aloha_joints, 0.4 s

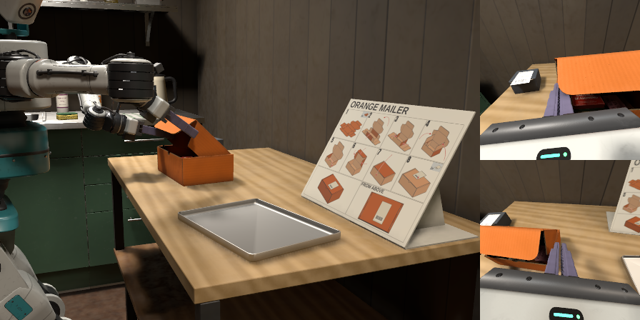R joints 90 61 -92 140 35 -74 94, 504 -189 988, 81 10 -58, -2 -98 -20, 6. L joints 95 27 -123 123 1 -87 121, 560 84 942, 96 -7 -27, -6 -100 5, 2. Torso joints 322. Base. Camera -113 -1413 1169, 53 83 -19, 84 -54 0
[1.650, 0.464, -2.154, 2.150, 0.019, -1.515, 2.115, 0.02, 1.564, 1.070, -1.604, 2.440, 0.604, -1.299, 1.647, 0.05, 0.322, 0.000, 0.000, 0.000]

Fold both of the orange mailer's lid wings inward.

[1.650, 0.465, -2.152, 2.150, 0.024, -1.514, 2.117, 0.00, 1.690, 1.098, -1.497, 2.114, 1.244, -1.105, 1.204, 0.00, 0.322, 0.000, 0.000, 0.000]
